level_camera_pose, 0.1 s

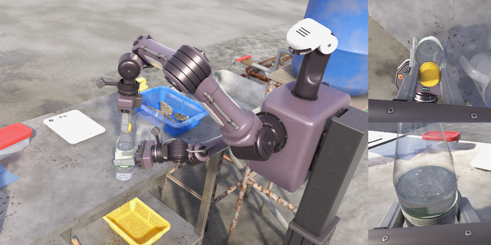R -128 789 1062, -96 26 6, 7 0 100, 60. L -111 655 1061, 0 100 0, 4 0 100, 31. Camera 873, 6 51 86, 99 -12 0
R468697515404526506507500600060 L472664515500600500504500600031

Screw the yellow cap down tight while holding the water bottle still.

R468697515404526506506500600055 L473664515500600500549500587026
